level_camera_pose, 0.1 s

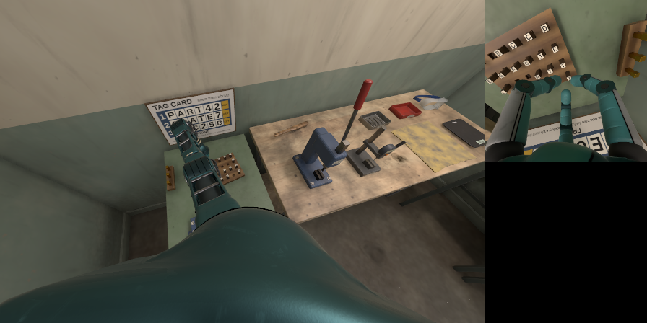R -215 718 447, -13 99 6, -88 -14 45, 20, tips 0 -18 152, 15 9 152, -16 9 153. Base. Camera 844, 0 84 54, 100 0 0
R446679362487599506412486545020t500500500i500500500m500500500 B500500500

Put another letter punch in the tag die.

R446683362487599506411486544020
